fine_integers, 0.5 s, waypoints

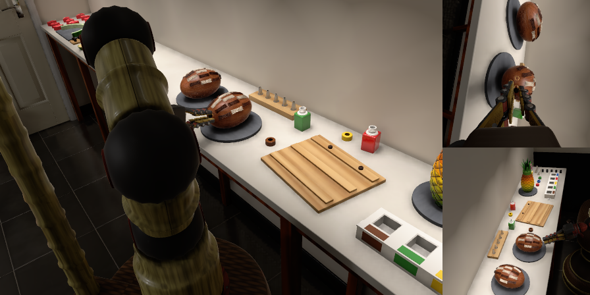R 592 158 941, 88 -31 -35, 35 -6 93, 11. Base. Camera -356 -279 1510, 77 32 -55, 32 -94 -11
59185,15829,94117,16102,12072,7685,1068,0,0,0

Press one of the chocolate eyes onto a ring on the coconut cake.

60034,15538,93632,16093,12071,7689,815,-7,-28,2
